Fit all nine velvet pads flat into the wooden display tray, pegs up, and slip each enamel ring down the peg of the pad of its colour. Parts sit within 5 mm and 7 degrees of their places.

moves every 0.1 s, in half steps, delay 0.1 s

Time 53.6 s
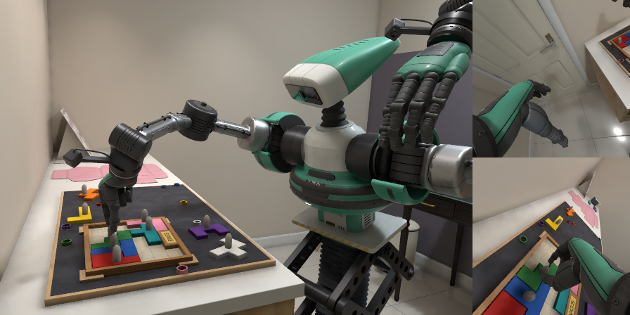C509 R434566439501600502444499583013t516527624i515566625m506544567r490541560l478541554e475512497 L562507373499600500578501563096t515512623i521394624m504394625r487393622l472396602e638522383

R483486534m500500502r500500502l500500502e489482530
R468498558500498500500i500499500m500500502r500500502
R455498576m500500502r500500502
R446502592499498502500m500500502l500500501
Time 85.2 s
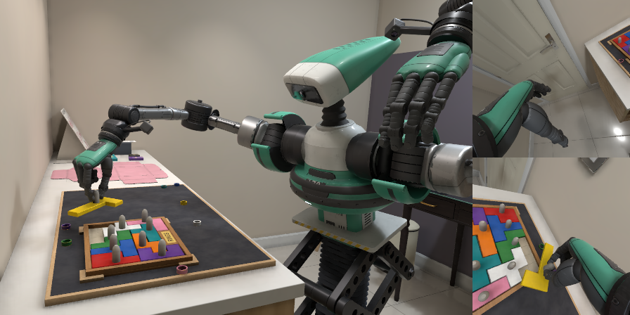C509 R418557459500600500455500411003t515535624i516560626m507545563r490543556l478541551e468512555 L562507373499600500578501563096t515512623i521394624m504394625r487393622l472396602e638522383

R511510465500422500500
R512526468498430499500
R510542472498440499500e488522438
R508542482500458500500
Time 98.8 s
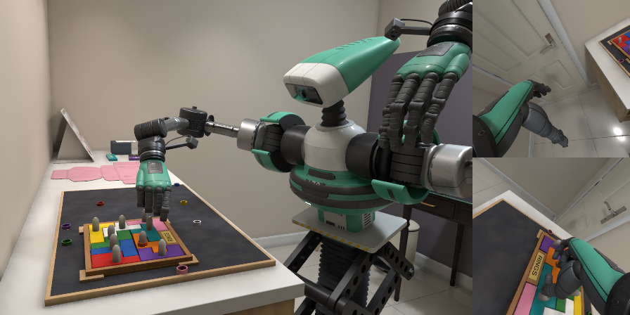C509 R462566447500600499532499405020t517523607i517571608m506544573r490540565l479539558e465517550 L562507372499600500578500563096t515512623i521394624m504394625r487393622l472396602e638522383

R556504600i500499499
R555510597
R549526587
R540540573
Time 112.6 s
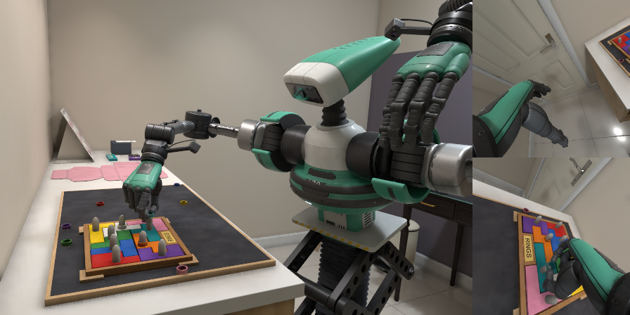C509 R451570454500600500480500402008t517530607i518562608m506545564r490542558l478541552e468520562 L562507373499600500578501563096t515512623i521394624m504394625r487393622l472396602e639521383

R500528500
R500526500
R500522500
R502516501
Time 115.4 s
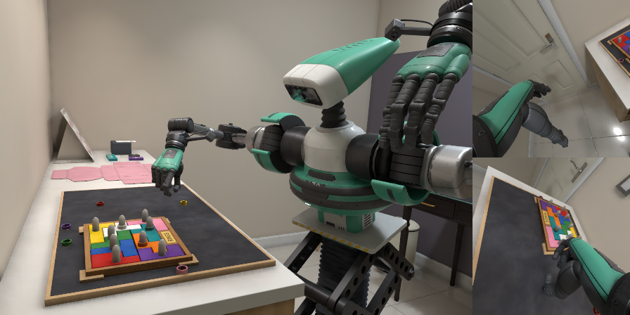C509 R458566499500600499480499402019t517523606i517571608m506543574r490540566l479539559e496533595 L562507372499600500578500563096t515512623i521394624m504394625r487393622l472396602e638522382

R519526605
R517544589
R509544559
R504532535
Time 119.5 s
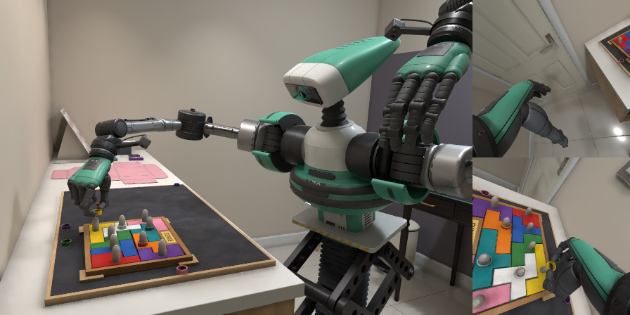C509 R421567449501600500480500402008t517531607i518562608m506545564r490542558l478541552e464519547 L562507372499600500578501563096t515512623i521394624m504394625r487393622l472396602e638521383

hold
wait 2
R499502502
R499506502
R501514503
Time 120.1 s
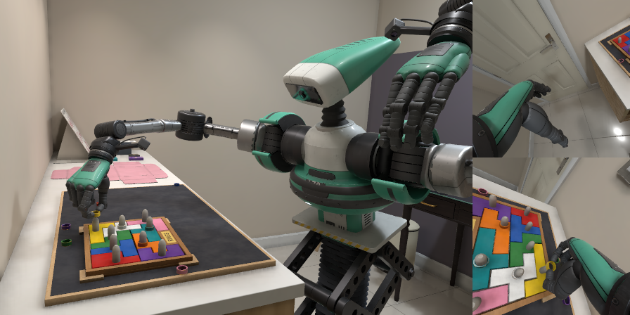C509 R420568449501600499480500402008t517531607i518562608m506545564r490542558l478541552e464519546 L562507373499600500578501563096t515512623i521394624m504394625r487393622l472396602e638521383

R501522503e501498503
R500526500
R500526500
R500526500
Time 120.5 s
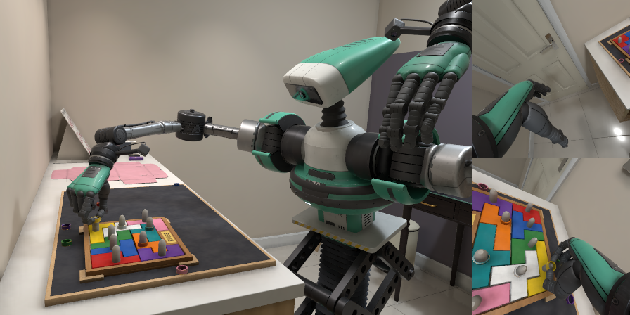C509 R420572449500600499480500402008t517531607i518562608m506545564r490542558l478541552e464520546 L562507373499600500578501563096t515512623i521394624m504394625r487393622l472396602e638522383

R500522500
R500514500
R500508500
hold
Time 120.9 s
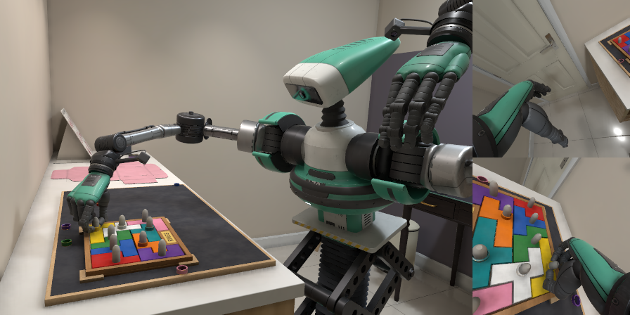C509 R420577449501600500480500402008t517531607i518562608m506545564r490542558l478541552e464521546 L562507373499600500578501563096t515512623i521394624m504394625r487393622l472396602e638522383

hold
Rt500501499i501496498
R500502500t500501500i500498500
Rt500499500i500501500
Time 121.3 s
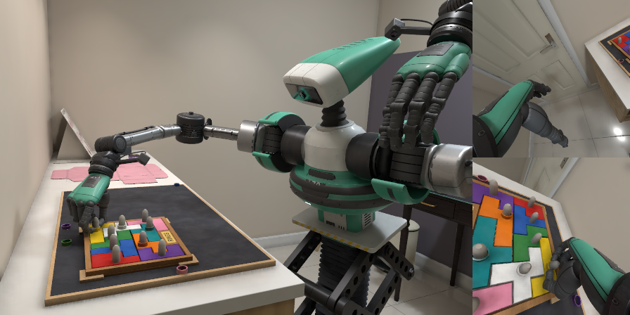C509 R420577449501600499480500402008t518530607i518562608m506545564r490542558l478541552e464522546 L562507373499600500578501563096t515512623i521394624m504394625r487393622l472396602e638522383

R499496502t500498500
R488482508500504500500t500498500i500502500
R472464514500506500500t500497500i500503500
R446450528500512500500t499494500i499507499m500500502r500500501l500500501
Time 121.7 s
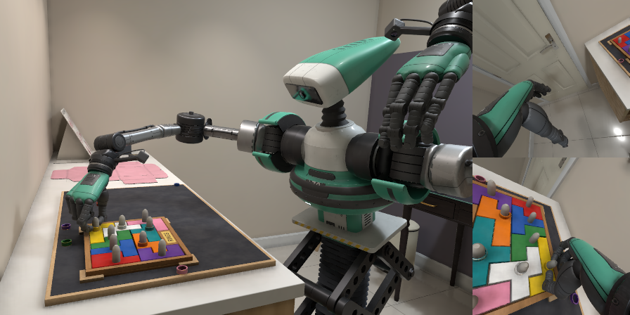C509 R419575450501600499479499402011t518528607i518564609m506545564r490542558l478541552e464521546 L562507372499600500578501563096t515512623i521394624m504394625r487393622l472396602e638522383

R426454539500516500500i499507499m500499505r500500503l501498503
R415488543500518500500m500499507r500499504l500499505
R420526541502518501500m500499507e497510483
R442542531502514501500m500500505l500500503e496512485
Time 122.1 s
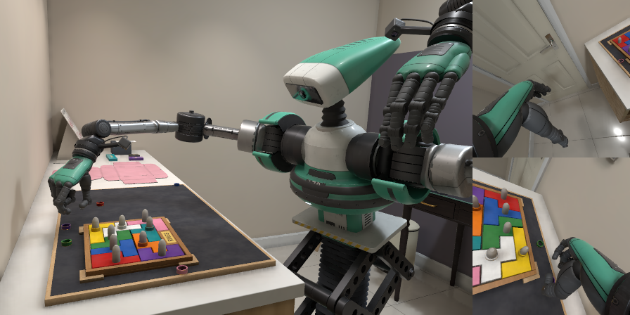C509 R404569458501600499468500405019t517523607i517571608m506543570r490541561l479539556e464521545 L562507373499600500578501563096t515512623i521394624m504394625r487393622l472396602e638521383

R467532516m500500503r500500502
R488518508499502502500l500500502
Rm500500501r500500502l500500502
Rr500500502
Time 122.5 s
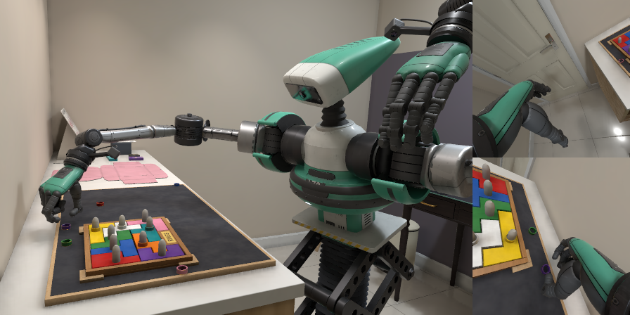C509 R397575461500600499464499407020t517523607i517571608m506543574r490541563l478539558e463523543 L562507373499600500578501563096t515512623i521394624m504394625r487393622l472396602e638521383

Rl501500501
Rr500500502
R501506498r500499501
R501514498
R502522501r500499501
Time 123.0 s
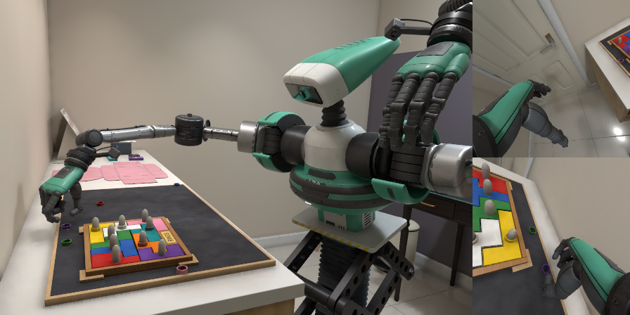C509 R397575461500600499463499407020t517523607i517571608m506543574r490541565l479539560e463523543 L562507373499600500578501563096t515512623i521394624m504394625r487393622l472396602e638521383

R502524501t501503499i500497500
R500520500t501505499i500495500
R500514500
R500508500t500503500i500495500
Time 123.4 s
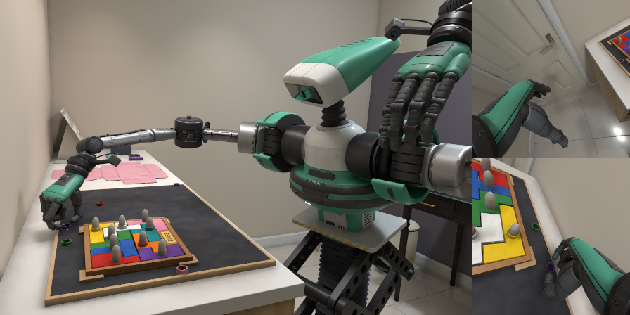C509 R397580461500600499464499407016t517525606i517569608m506543574r491540566l479539560e463525543 L562507373499600500578501563096t515512623i521394624m504394625r487393622l472396602e638521383

Ri501495500
Rt500501500i501495500
Rt500502500i500495500
Rt500503500i500495500
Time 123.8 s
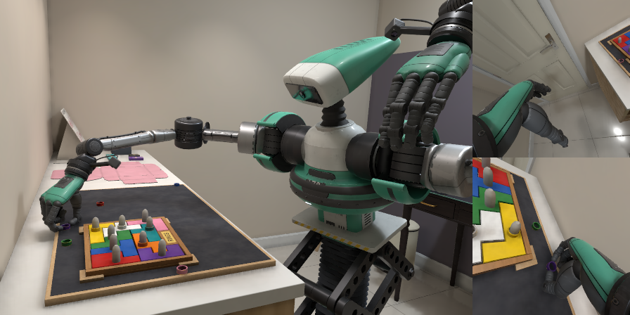C509 R397581461500600499464499407010t517528606i518563608m506543574r491540566l479539560e463526543 L562507373499600500578501563096t515512623i521394624m504394625r487393622l472396602e638521383

Rt500501500i500499500
R502498501t500502499i500498498m500500498r499501498l500500498
R511486496501504498500t501503498i501497498m500500497r500500497
R524468486500508500500t501504498i501495498m500500497l500500497
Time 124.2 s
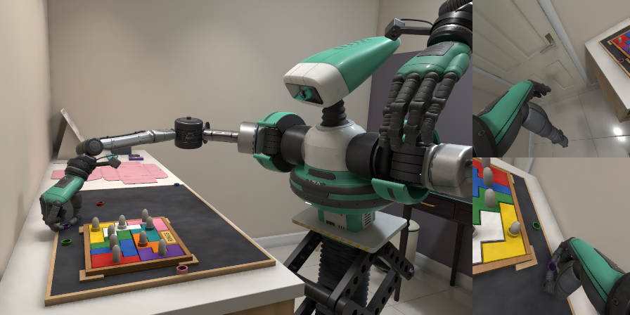C509 R397581461500600499463499407009t517529607i518562608m506543574r490540566l479539560e463525543 L562507373499600500578501563096t515512623i521394624m504394625r487393622l472396602e638521383

R543444473500512500500m500500497r500500497
R560430463500516500500t500503499m500500497r500500497l501500498e509454519
R577438455500522500500m500500497r500500497l501501498e508450512
R588458450500526500500m500500497r500500497l501501498e508454506
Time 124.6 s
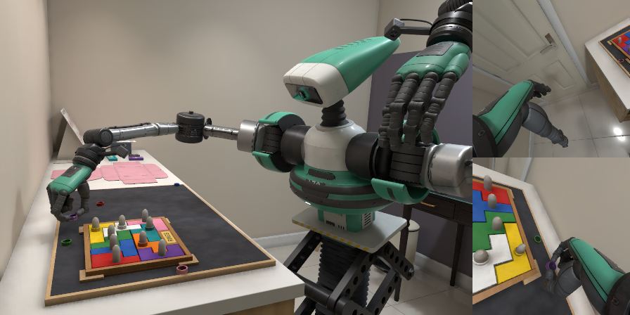C509 R405571456500600499456499410007t518530606i518562608m506543570r490540562l479539557e464519546 L562507373499600500578501563096t515512623i521394624m504394625r487393622l472396602e638521383

R595480444500528500500
R597492440500528500500m500500497r500501498l500500498
R597500440501528498500
R597500440501530498500e503470455
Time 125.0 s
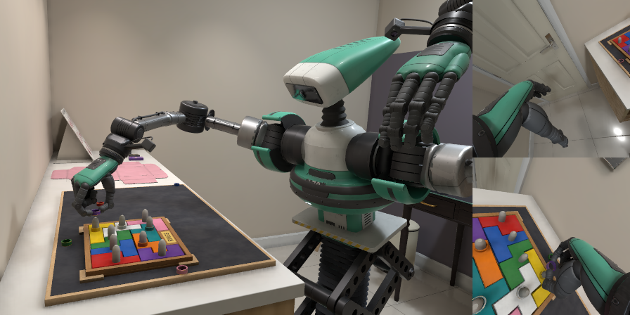C509 R424566445499600500440499420007t518530607i518562608m506543566r491540560l479540554e465511546 L562507373499600500578501563096t515512623i521394624m504394625r487393622l472396602e638521383

R599498441499530497500t499502499m500501499r499501499l500501499e506464443
R599498441498528499500
R598500443500528500500
R596500442500528500500
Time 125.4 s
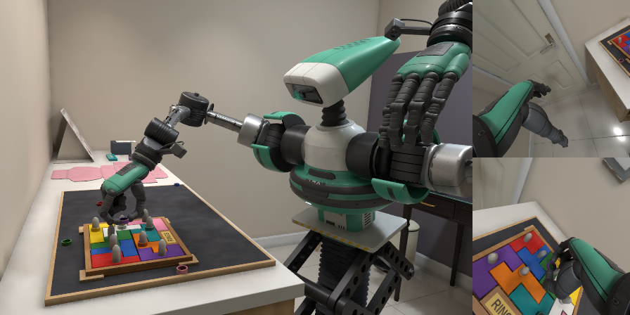C509 R445566433500600500425500434008t518530607i518562608m506544564r490541558l479541553e466505534 L562507373499600500578501563096t515512623i521394624m504394625r487393622l472396602e638521383

R585502448501526498500e518478420
R572504457501522498500e521480428
R547506473500514500500
R526510485500508500500
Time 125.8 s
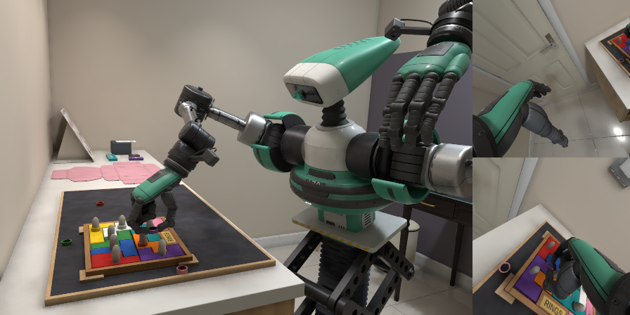C509 R462567422500600500414500449008t518530607i518562608m506544564r490541558l478541553e470501518 L562507372499600500578501563096t515512623i521394624m504394625r487393622l472396602e638521383

R509506495
hold
hold
hold
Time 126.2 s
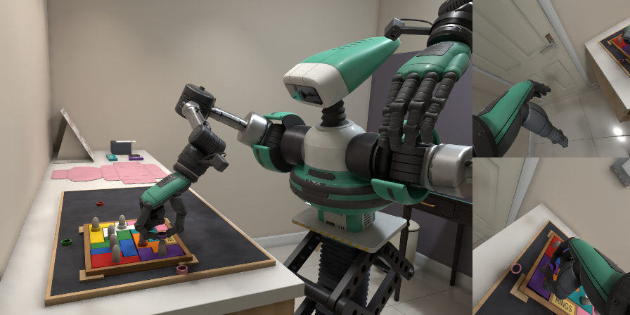C509 R466568421500600500412500452008t518530607i518562608m506544564r490541558l478541553e471501515 L562507373499600500578501563096t515512623i521394624m504394625r487393622l472396602e638522383

R502502501
R502506501
R502514501
R500522500
R499526502
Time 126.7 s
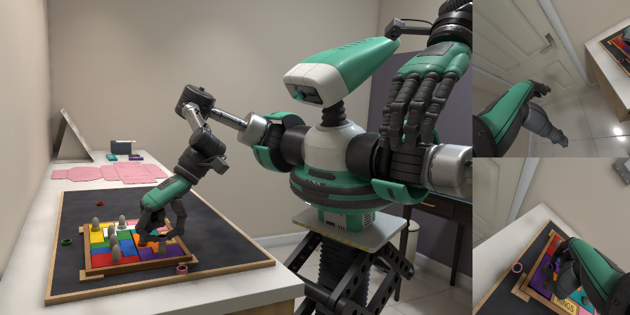C509 R466570421500600500412500452008t518530607i518562608m506544564r490541558l478541553e471501515 L562507373499600500578501563096t515512623i521394624m504394625r487393622l472396602e638522383

R499528502
R500524500
R502522501
R500516500
